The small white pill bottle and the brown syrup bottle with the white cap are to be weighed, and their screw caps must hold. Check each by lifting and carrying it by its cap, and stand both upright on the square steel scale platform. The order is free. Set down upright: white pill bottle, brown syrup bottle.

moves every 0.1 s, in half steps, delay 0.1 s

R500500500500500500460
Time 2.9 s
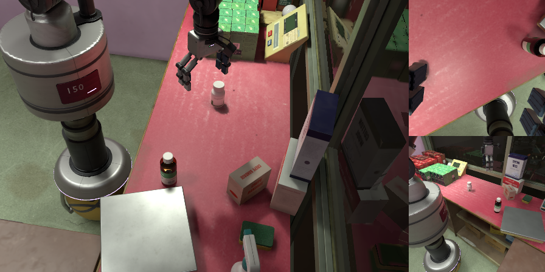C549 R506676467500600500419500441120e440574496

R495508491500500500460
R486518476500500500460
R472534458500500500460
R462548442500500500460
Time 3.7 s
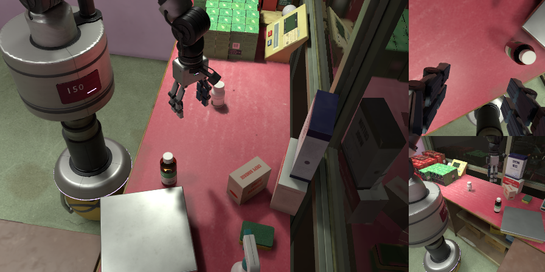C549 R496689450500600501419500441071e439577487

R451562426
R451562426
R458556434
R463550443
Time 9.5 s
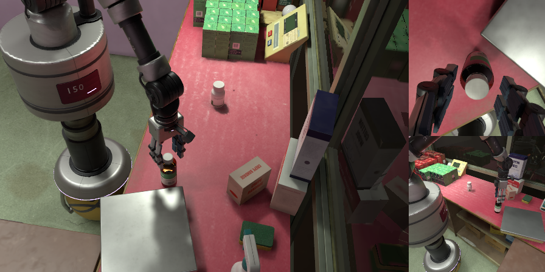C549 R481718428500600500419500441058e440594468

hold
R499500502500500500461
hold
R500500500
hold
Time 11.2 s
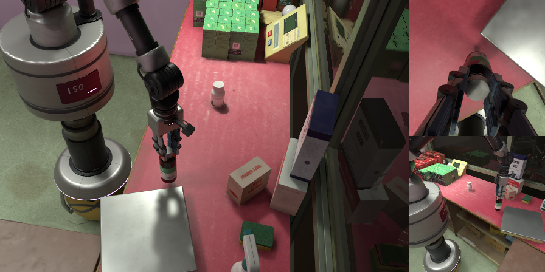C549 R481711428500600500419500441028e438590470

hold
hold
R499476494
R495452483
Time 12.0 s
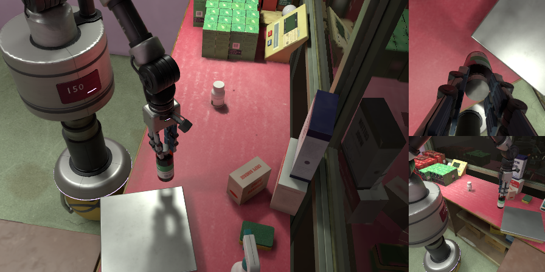C549 R479700422500600500419500441028e434586469

R459484391
R459498391
R459510391
R461520395
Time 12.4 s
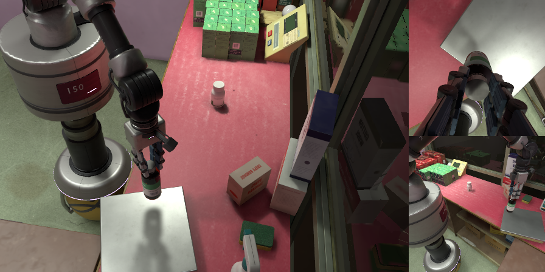C549 R471695401500600501419500441028e429592459

R467530410
R475534429
R483532454
R491528473
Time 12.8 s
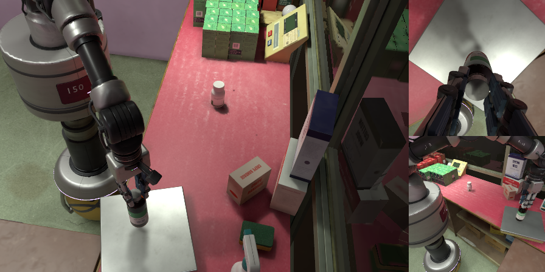C549 R463701382500600501419500441028e426607449

R497520488
R501514496
hold
hold
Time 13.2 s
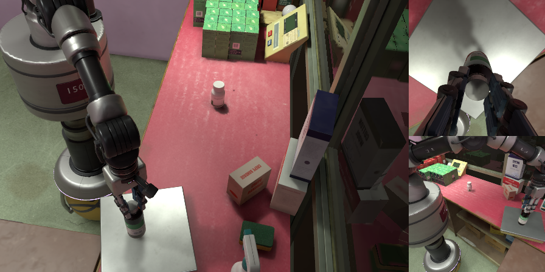C549 R462706379500600500419500441028e425613446

R500502500500500500517
hold
hold
hold
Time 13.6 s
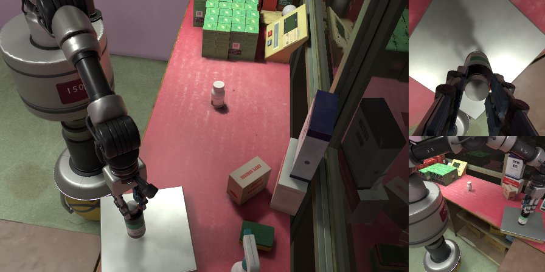C549 R462706379500600500419500441035e425613446

hold
hold
R500496500500500500523
R500476500
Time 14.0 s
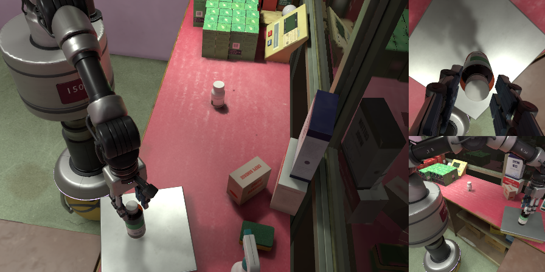C549 R462706379500600500419500441045e425613446

R502454507
R514444534
R528452568
R540468595
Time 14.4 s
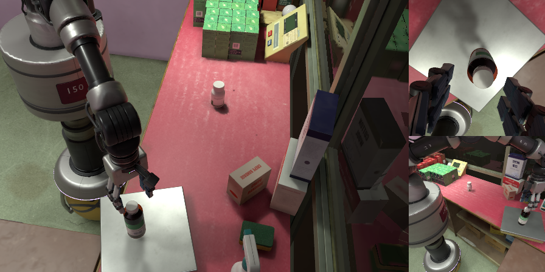C549 R464697383500600500419500441068e425607448

R542486608
R543498610
R544504609
R544508609
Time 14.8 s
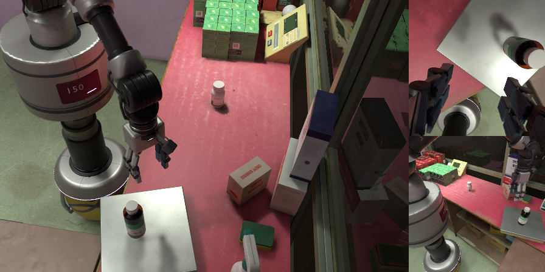C549 R472695403500600500419500441068e429592460

R544510612
R544512612
R544514609
R544516609
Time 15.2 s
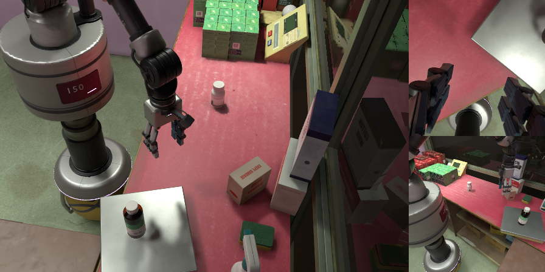C549 R482697425500600500419499441068e434585470

R544516609
R544516609
R544518609
R544520606
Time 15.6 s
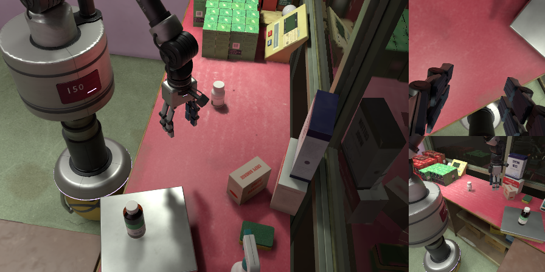C549 R491700447500600500419499441068e440582481

R545520607
R544520609
R544520609
R542522608
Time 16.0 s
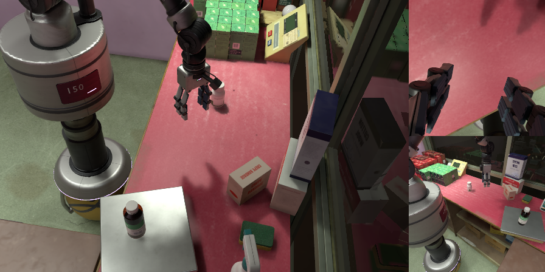C549 R500704468500600500419499441068e446582491

R542522608
R545522607
R545522607
R542524608
